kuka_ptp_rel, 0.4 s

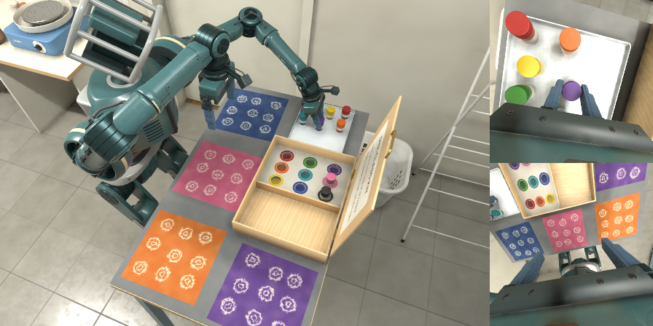R joints 140 16 -97 86 -42 101 -109, 352 -24 405, 0 0 -100, 0 -100 0, 110. L joints 99 60 -117 90 -96 55 -147, 549 369 42, 33 0 -94, 0 -100 0, 33. Torso joints 356. Base. Camera 710 -641 1091, -27 55 -79, 92 38 -5

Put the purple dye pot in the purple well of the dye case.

L: PTP_REL {A1 0.53, A2 0.20, A3 0.24, A4 0.25, A5 0.22, A6 0.69, A7 -0.14}
L: GRIP(23.5)
